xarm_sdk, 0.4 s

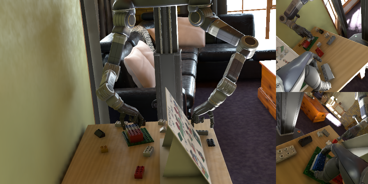R 439 -135 44, 0 1 -100, -41 91 1, 58, tips 16 11 124, 24 84 125, 7 84 125, -10 43 55, -22 42 50. L 427 216 45, 0 -1 -100, 5 100 -1, 52, tips 15 -1 124, 15 -92 126, 6 -44 74, -10 -40 66, -22 -39 60. Base. Camera 2018 254 777, -93 -20 -32, -18 98 -8
right.set_servo_cartesian([438.8, -135.0, 43.6, 179.7, 0.2, -155.6])
right.set_gripper_position(512)
right.move_thumb(15.8, 11.0, 124.1)
right.move_index(24.2, 83.8, 125.3)
right.move_middle(6.7, 83.8, 125.3)
right.move_ring(-10.1, 42.6, 55.4)
right.move_little(-22.1, 42.1, 50.5)
left.set_servo_cartesian([426.7, 216.3, 44.7, -179.7, 0.1, 177.3])
left.set_gripper_position(457)
left.move_thumb(15.2, -1.4, 124.1)
left.move_index(15.1, -92.3, 125.6)
left.move_middle(5.9, -43.8, 74.1)
left.move_ring(-9.9, -40.2, 65.9)
left.move_little(-21.6, -39.1, 59.7)
base.move(0.0, 0.0, 0.0)

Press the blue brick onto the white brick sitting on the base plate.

right.set_servo_cartesian([438.3, -134.7, 44.5, 179.8, -0.1, -155.7])
right.set_gripper_position(592)
right.move_thumb(15.5, 6.0, 124.1)
right.move_index(24.3, 88.9, 125.3)
right.move_middle(6.7, 88.9, 125.3)
right.move_ring(-10.4, 42.1, 56.1)
right.move_little(-21.7, 42.1, 50.3)
left.set_servo_cartesian([427.8, 216.5, 44.5, -179.7, 0.1, 177.3])
left.set_gripper_position(461)
left.move_thumb(15.3, -1.2, 124.1)
left.move_index(15.2, -92.8, 125.3)
left.move_middle(6.0, -43.8, 73.4)
left.move_ring(-10.0, -40.2, 66.0)
left.move_little(-21.4, -39.1, 59.8)
base.move(0.0, 0.1, 0.0)
